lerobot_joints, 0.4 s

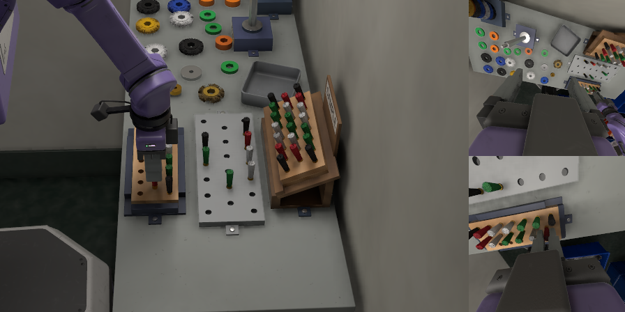R joints 155 6 8 131 -15 -30 36, 382 -217 72, 0 -1 -100, -6 -100 1, 12. L joints 140 2 21 53 19 -108 50, 603 159 338, 0 0 -100, 0 -100 0, 94. Torso joints 687. Base. Camera 377 -1230 1082, 11 71 -69, 99 -12 3
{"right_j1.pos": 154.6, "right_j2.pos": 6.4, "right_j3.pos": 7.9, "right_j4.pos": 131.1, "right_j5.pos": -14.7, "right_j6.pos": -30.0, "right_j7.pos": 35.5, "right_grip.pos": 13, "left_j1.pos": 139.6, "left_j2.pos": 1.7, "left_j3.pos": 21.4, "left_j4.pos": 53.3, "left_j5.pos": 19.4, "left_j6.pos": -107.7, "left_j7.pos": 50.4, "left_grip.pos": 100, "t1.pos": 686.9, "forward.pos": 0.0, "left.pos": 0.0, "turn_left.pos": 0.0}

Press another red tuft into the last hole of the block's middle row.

{"right_j1.pos": 153.0, "right_j2.pos": 5.8, "right_j3.pos": 7.7, "right_j4.pos": 130.9, "right_j5.pos": -15.3, "right_j6.pos": -28.2, "right_j7.pos": 35.3, "right_grip.pos": 0, "left_j1.pos": 139.4, "left_j2.pos": 1.6, "left_j3.pos": 21.5, "left_j4.pos": 53.0, "left_j5.pos": 19.5, "left_j6.pos": -107.9, "left_j7.pos": 50.5, "left_grip.pos": 100, "t1.pos": 686.8, "forward.pos": 0.2, "left.pos": 0.0, "turn_left.pos": 0.0}
